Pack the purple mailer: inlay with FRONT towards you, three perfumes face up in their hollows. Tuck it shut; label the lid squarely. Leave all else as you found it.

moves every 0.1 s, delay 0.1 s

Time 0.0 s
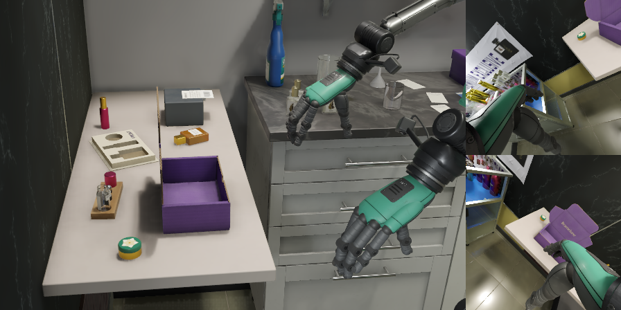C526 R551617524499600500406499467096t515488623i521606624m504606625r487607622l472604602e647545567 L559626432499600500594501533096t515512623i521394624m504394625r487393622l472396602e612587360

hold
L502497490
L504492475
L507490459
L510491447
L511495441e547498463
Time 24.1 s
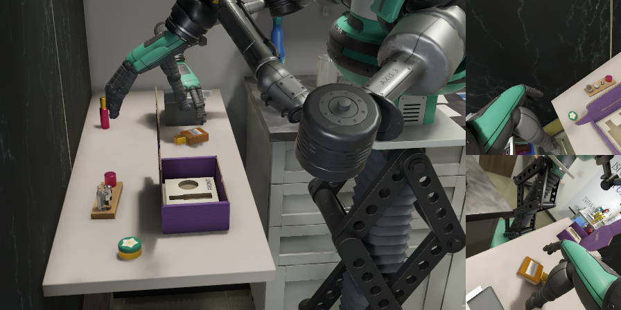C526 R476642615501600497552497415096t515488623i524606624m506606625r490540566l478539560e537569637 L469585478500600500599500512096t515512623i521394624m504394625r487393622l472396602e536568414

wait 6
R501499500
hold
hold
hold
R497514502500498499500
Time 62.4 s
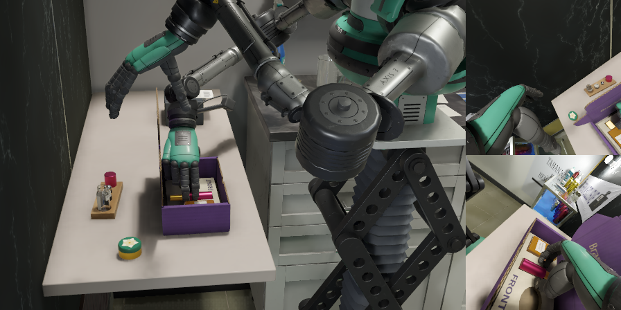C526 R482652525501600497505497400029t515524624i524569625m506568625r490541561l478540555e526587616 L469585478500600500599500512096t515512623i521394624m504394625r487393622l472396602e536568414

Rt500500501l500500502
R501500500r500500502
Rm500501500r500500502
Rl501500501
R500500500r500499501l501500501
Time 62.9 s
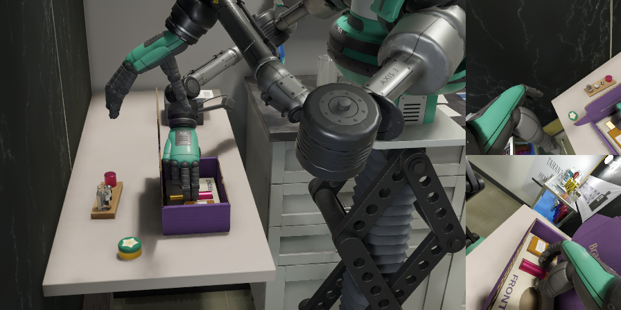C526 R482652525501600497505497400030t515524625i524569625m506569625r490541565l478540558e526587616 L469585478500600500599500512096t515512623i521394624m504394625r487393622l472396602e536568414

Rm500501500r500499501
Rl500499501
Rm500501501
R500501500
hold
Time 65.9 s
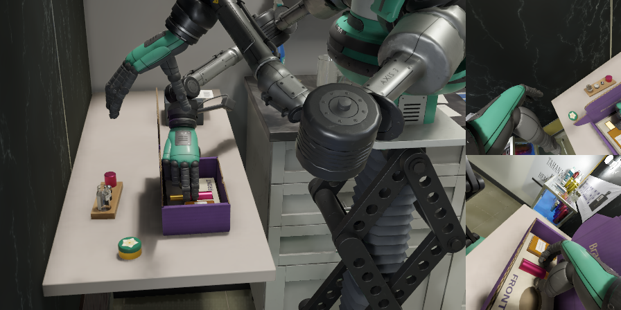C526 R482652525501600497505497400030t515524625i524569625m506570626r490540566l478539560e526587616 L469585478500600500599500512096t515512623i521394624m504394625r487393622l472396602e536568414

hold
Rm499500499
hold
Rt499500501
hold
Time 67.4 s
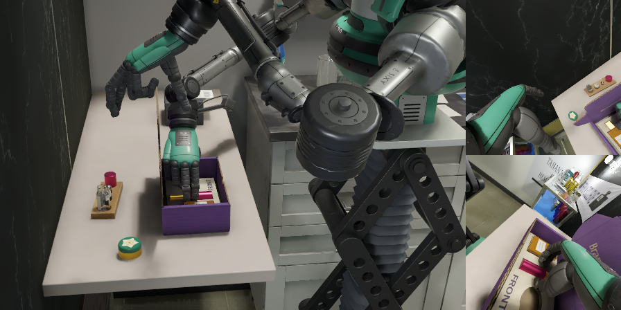C526 R482652525501600497505497400030t515525625i524569625m506569625r490540566l478539560e526587616 L470585478500600500599500512096t515512623i523394624m506394625r490460570l479462563e536568414

Lr500500498l500500498
Lr500500498l500500499
hold
hold
hold
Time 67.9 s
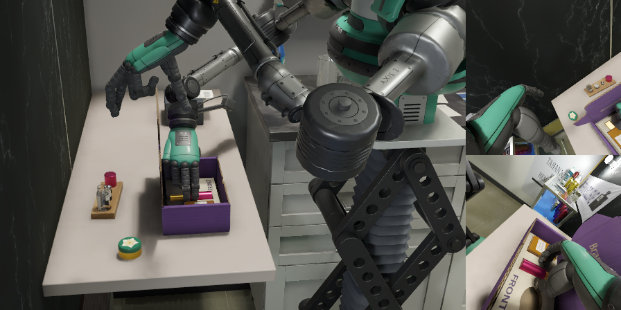C526 R482652525501600497505497400030t515524624i524569625m506569625r490540566l478539560e526587616 L470585478500600500599500512096t515512623i523394624m506394625r490460566l479461560e536568414

R501494501 L498507500500504500500t500499500i501503501m500501500
R503485501 L495516500500509500500t500494501i501510501m500507500
R505472501t501500500 L493524500500513500500t500488501i500515501m500512500
R507463503500502500500 L492528500501515500500t500486501i500512500m500512500
R508463512500509500500 L492531500501516501500t500489500i500510500m500512500
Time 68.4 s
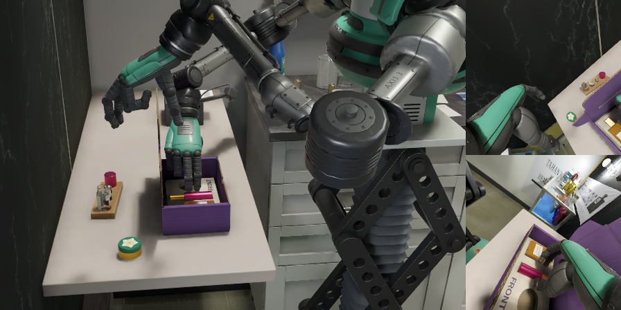C526 R483644526501600497505497400031t514524625i524569625m507570625r490540566l478539560e526585618 L467592478500600499600500497083t515504624i524407626m506403625r490460566l479461560e539570412

R507470524500516500500 L491533500501516501500t500491500i500504500m500506500
R503482539501521499500 L492533502500516500500t500497500i500504500m500505500
R498492549501524499500 L492532501500515500500t500496500m500502500l500500499
R493497554501524499500 L492533501500514501500t500488500i500506500m500506500r500500498l500499498
R489499554501523500500 L492533500501514501500t500498500i500501500m500501500r500499500l500499500
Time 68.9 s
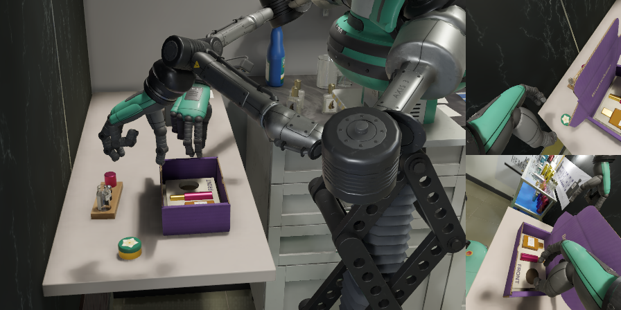C526 R485633544500600498470498404031t515524625i524569625m507570625r490540566l478539560e536574634 L462609478500600499595500469063t515493624i524415625m506413625r490460566l479461560e544575411

R485499553501522500500 L493533500501513500500i500499500m500501500r500500501
R481499551501522500500 L494534500501513500500r500500501l500500501
R476497548501524499500 L493533500500512501500
R470495541501525499500 L493533500500512501500
R464490526501526499500 L493533500500512500500e496505506
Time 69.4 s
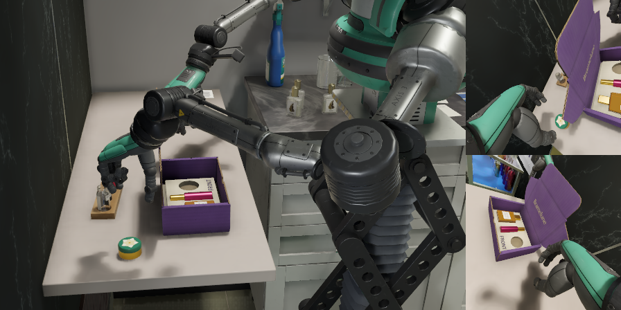C526 R476632571500600499433499426031t515524625i524569625m507570625r490540566l478539560e549558645 L458627478500600500585500447061t515491624i524415626m506414625r490460566l478461560e545579413

R461486509501525500500 L494532500500511500500
R467486497501520500500 L495525500500508500500
R477489492501513500500 L497517500501506500500
R488493492501507500500 L498508500
R494496495500504501500e494502497 L500504500500501501500
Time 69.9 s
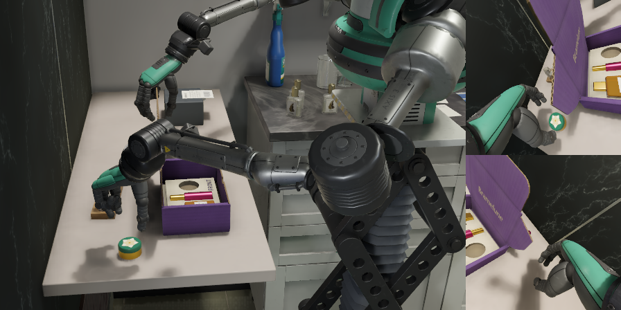C526 R460626574501600500412501453030t515524625i524569625m507570625r490540566l478539560e544563642 L456641479500600500575500434061t515491624i524415626m506414625r490460566l478461560e543582417

hold
hold
R500500499 L500500500
hold
hold
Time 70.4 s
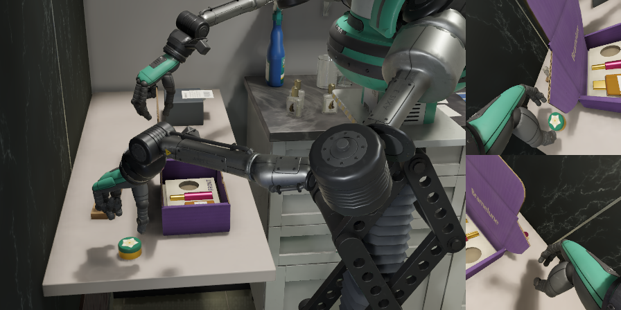C526 R459625573500600500410500455030t515524625i524569625m507570625r490540566l478539560e542563641 L456641479499600500575501434061t515491624i524415626m506414625r490460566l478461560e543583417

hold
hold
L500500500500501500500
L500502500t500498500i500502500m500502500
L500513498t500495500r500500499l501500499
L501526497499500499500t500499500r500500499l501500500
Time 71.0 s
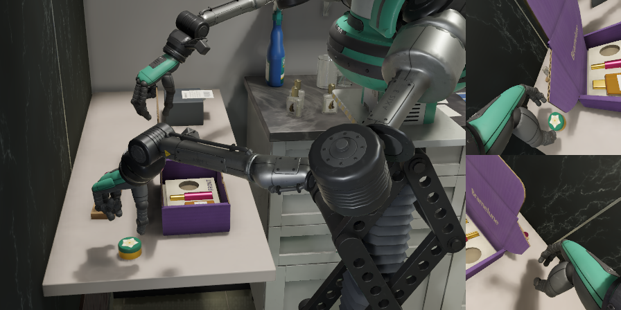C526 R459625573500600500411500455030t515524625i524569625m507570625r490540566l478539560e542564641 L455642479499600500574501433060t515491624i524416626m506415625r490460566l478461560e543583417

L501530498r500500501
L500525499500500500500r500500501
L501515499
hold
hold
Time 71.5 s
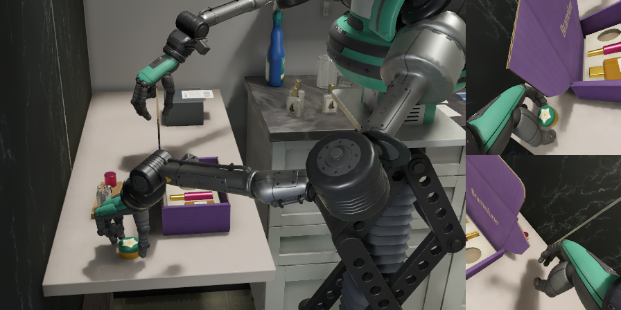C526 R459625573500600500411500455030t515524625i524569625m507570625r490540566l478539560e542564641 L456654478501600500574500433058t515490624i524417626m506416625r490460567l479461560e543587420

L500499500
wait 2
Lt500495500i500505500m500505500
hold
Lt500495500i500505500m500505500
Lt500496500i500505500m500505500
Lt500496500i500505500m500505500
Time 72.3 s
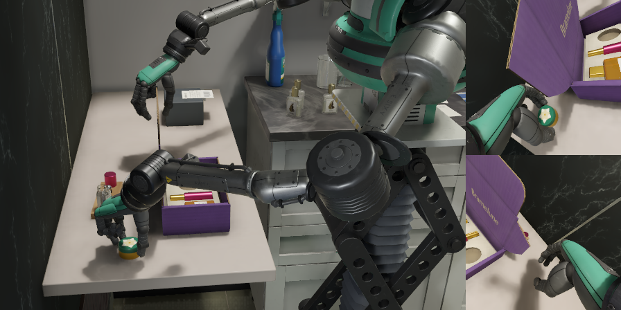C526 R459625573500600500411500455030t515524625i524569625m507570625r490540566l478539560e542564641 L456654478500600500574500433049t515486624i524422626m506421625r490460567l479461560e543587420

Lt500496500i500505500m500505500
Lt500496500i500506500m500505500
Lt500496500i500506500m500505500
Lt500501500i500500499m500505500
Lt500494499i499503499m500501499r500500499l500500499
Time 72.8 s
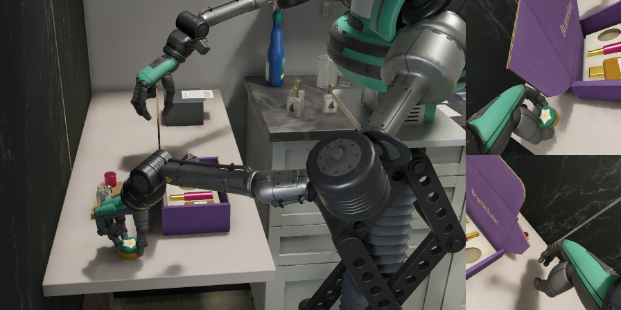C526 R459625573500600500411500455030t515524625i524569625m507570625r490540566l478539560e542564641 L456654478500600500574500433039t515482625i524428626m506428626r490460567l479461560e543587420

L500500500t501488498i499505499m500503498r500500497l500500497
Lt501485497i499506499m500504498
Lt501489498i500505499m500504499r500500497l501500497
Li500506499m500505499r500500497l501500498
Lt501489499i499507499r500500497l501500498
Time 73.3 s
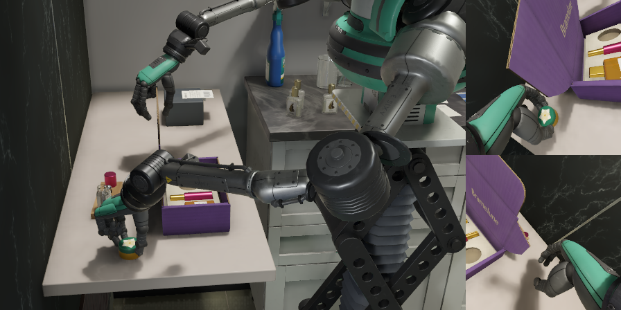C526 R459625573500600500411500455030t515524625i524569625m507570625r490540566l478539560e542564641 L456654478500600500574500433037t515481624i524428625m506428625r490460563l479460556e543587420

Lr500500497l500500498
Lr500500497l500500498
L500496500t501487498l500500498
L500488500r500499497l500499498
L508481493500499500500l500499498
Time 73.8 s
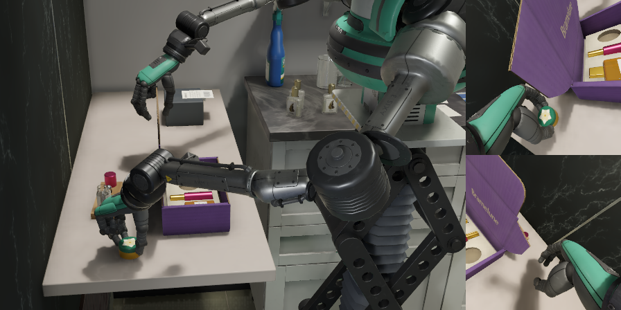C526 R459625573500600500411500455030t515524625i524569625m507570625r490540566l478539560e542564641 L456653478500600500574500433037t515481625i524429626m506428625r490460559l479460553e543587420

L521479481500498500500m500506498
L534481472500497500500r499499499l500499499
L543483471500496500500t502485497i499508498
L548484478500495500500r500498499
L551483489500494499500
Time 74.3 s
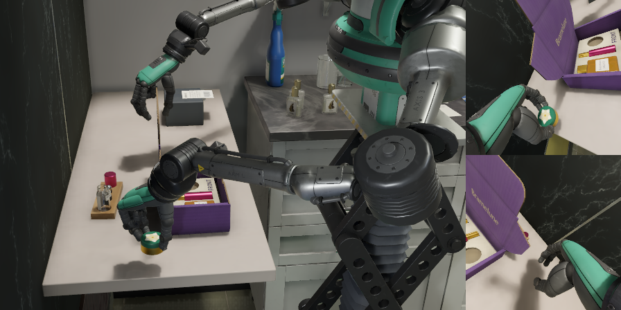C526 R459625573500600500411500455030t515524625i524569625m507570625r490540566l478539560e542564641 L471643467499600499578500437037t515481625i524429625m506429625r490459557l478459551e556580407

L550482505500493499500t501485497
L546483522501493499500
L538485536501494499500e507498498
L528487545500494499500e494513507
L518489552500495499500e483528516
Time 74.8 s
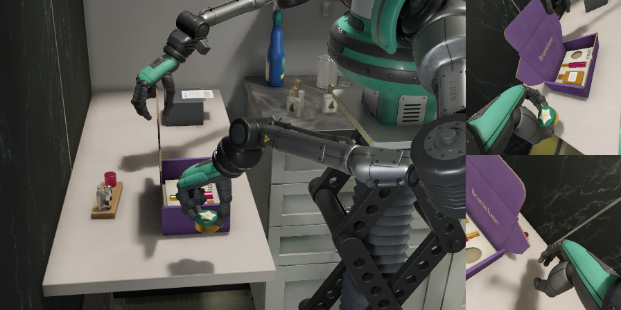C526 R459625573500600500411500455030t515524625i524569625m507570625r490540566l478539560e542564641 L494635475500600500585500447037t515481624i524429625m506429625r490457556l478459551e570572399

L509491555500495499500e474537526
L502494556500495500500e468540535
L496495557500496500500
L491496556500496500500
L485497555500496500500
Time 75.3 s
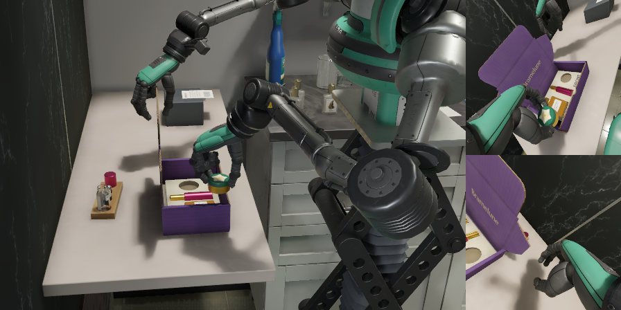C526 R459625573500600500411500455030t515524625i524569625m507570625r490540566l478539560e542564641 L497631504500600500589500455037t515481624i524429625m506429625r490457556l478459551e557590414

L480498553500496500500
L476500552500497500500
L474502547500497501500e472506549
L474506542500497501500e477501543
L479510530
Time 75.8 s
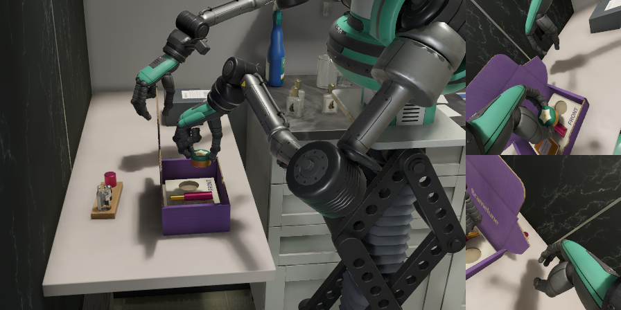C526 R459625573500600500411500455030t515524625i524569625m507570625r490540566l478539560e542564641 L486631532501600500592499461037t515481624i524429625m506429625r490457556l478459551e540600442

L488512513
L496511502
L499507498
hold
L499501499500499500500
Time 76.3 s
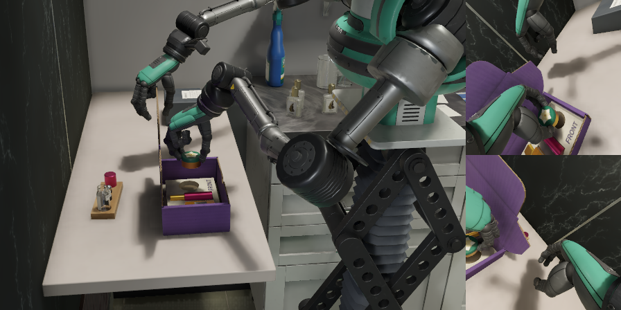C526 R459625573500600500411500455030t515524625i524569625m507570625r490540566l478539560e542564641 L481636537500600500592500462037t515481624i524429625m506429625r490457556l478459551e537600450

hold
L500500500
hold
hold
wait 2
L499506500
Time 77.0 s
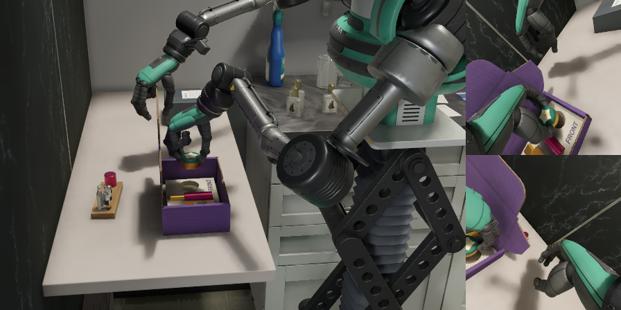C526 R459625573500600500411500455030t515524625i524569625m507570625r490540566l478539560e542564641 L481637537501600500593499463037t515481624i524429625m506429625r490457556l478459551e537600450

L499513500
L498518500
L498520500500501501500
L498521500
L499519499
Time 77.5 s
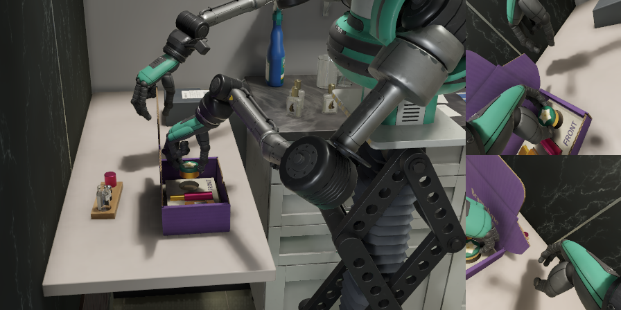C526 R459625573500600500411500455030t515524625i524569625m507570625r490540566l478539560e542564641 L480644537500600500593500462037t515481624i524429625m506429625r490457556l478459551e539602451

L499515500
L500512500
L500508500
L500505500
hold
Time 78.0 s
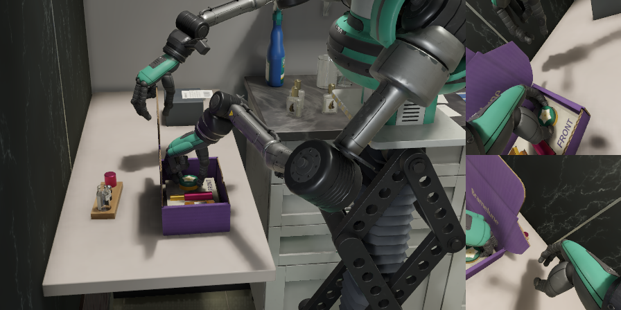C526 R459625573500600500411500455030t515524625i524569625m507570625r490540566l478539560e542564641 L479652537500600499592500462037t515481624i524429625m506429625r490457556l478459551e540603451

hold
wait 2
Lt501489498i500506499m500505499
L500499499t500496500i500502500m500502500
Lt500501500i500499500m500499500
Lt500501500i499499500m500499500
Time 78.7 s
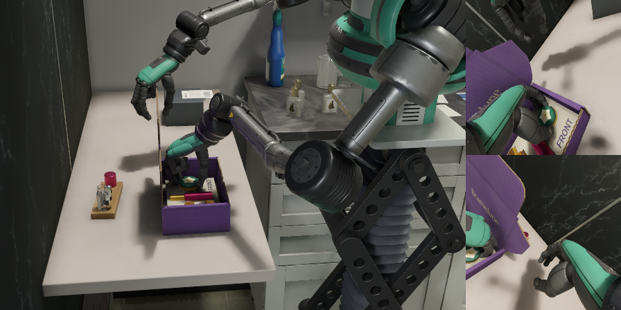C526 R459625573500600500411500455030t515524625i524569625m507570625r490540566l478539560e542564641 L479652537500600500592500462038t515482625i524428626m506428626r490457556l478459551e541603451

Lt500501500i500498500m500498500
Lt500502500i500498500m500497500
Lt500504500i500495500m500495500r500501501l500501501
Lt500503500r500503503l500501504
Lt500501500r500502506l500501503
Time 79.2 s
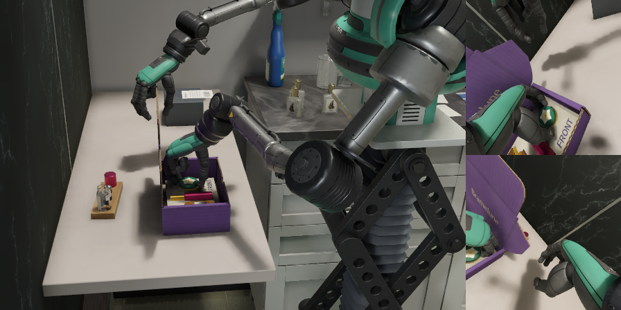C526 R459625573500600500411500455030t515524625i524569625m507570625r490540566l478539560e542564641 L479652537500600500592500462046t515485625i524424626m506423626r490458557l478459552e541603451

L501498500r500501504l501501506
L501493500r500500503
L500485500r500500502l501501504
L502472500r500500502l500500502e492493495
L505462498r500500502l500500501
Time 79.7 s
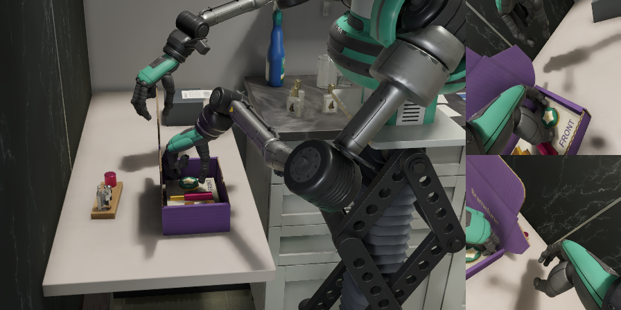C526 R459625573500600500411500455030t515524625i524569625m507570625r490540566l478539560e542564641 L480647537500600500592500462048t515485625i524422626m506422626r491460563l479461559e540603451

L510461486500499499500r500500502
L513465473500498499500r500500502
L515473461500497500500
L517480453500496500500
L517485449500496499500e522489456
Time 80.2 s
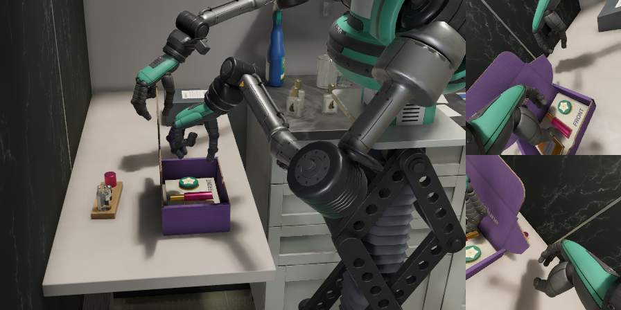C526 R459625573500600500411500455030t515524625i524569625m507570625r490540566l478539560e542564641 L486630524499600500594501465048t515485625i524422626m506422626r491460565l479461559e540599441

L517487448500496499500e524485455
L517491447500496499500
L518495447500495499500
L518498447499495500500
L517501449499496500500
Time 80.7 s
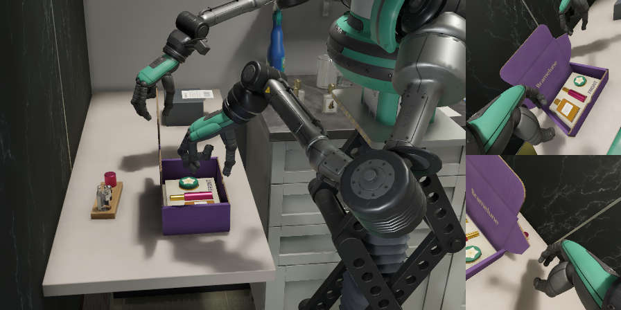C526 R459625573500600500411500455030t515524625i524569625m507570625r490540566l478539560e542564641 L494624497500600501596501473048t515485625i524422626m506422626r491460566l479461559e555592417

L513502461500497499500
L508502476500498499500
L504501489
hold
hold
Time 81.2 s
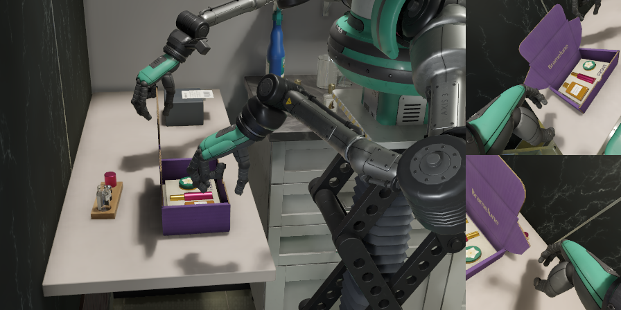C526 R459625573500600500411500455030t515524625i524569625m507570625r490540566l478539560e542564641 L499625482500600500597500476048t515485625i524422626m506422626r491460566l479461559e568580403

hold
B499501499
B490503491
B476506476
B462510462
